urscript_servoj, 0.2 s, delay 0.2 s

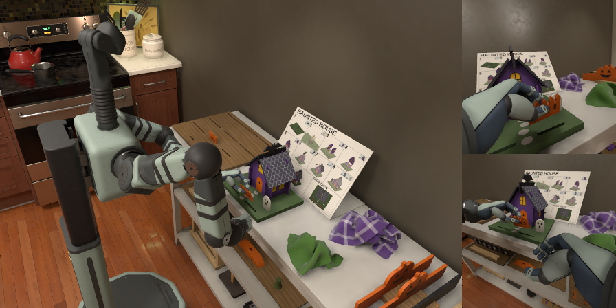R joints 154 46 -56 124 -55 -19 -39, 340 -334 81, 0 71 -71, 100 0 0, 28, tips 13 19 104, 18 59 105, 3 60 106, -10 61 102. L joints 58 9 84 102 -28 50 -81, 466 -208 85, 25 -79 -56, -91 0 -41, 1, tips 13 -35 104, 18 -49 105, 4 -48 103, -10 -55 102. Torso joints 726. Base. Camera -160 -1091 943, 45 71 -54, 85 -52 3
servoj([2.6799, 0.8097, -0.9735, 2.1622, -0.9667, -0.3342, -0.6864]) # right
rq_move(167) # right
set_thumb([0.013, 0.019, 0.104]) # right
set_index([0.018, 0.059, 0.105]) # right
set_middle([0.003, 0.060, 0.106]) # right
set_ring([-0.010, 0.061, 0.102]) # right
servoj([1.0185, 0.1522, 1.4662, 1.7728, -0.4895, 0.8748, -1.4213]) # left
rq_move(252) # left
set_thumb([0.013, -0.035, 0.104]) # left
set_index([0.018, -0.049, 0.105]) # left
set_middle([0.004, -0.048, 0.103]) # left
set_ring([-0.010, -0.055, 0.102]) # left
set_torso([0.726])
set_base([0.000, 0.000, 0.0000])

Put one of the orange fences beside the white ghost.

servoj([2.6785, 0.8110, -0.9715, 2.1627, -0.9658, -0.3328, -0.6878]) # right
set_index([0.018, 0.060, 0.105]) # right
set_middle([0.003, 0.060, 0.105]) # right
set_ring([-0.010, 0.060, 0.102]) # right
servoj([0.9978, 0.0797, 1.4123, 1.6681, -0.5756, 0.8266, -1.4561]) # left
rq_move(255) # left
set_thumb([0.014, -0.050, 0.097]) # left
set_index([0.018, -0.043, 0.103]) # left
set_middle([0.004, -0.041, 0.100]) # left
set_ring([-0.010, -0.056, 0.102]) # left
set_base([0.000, 0.000, -0.0001])
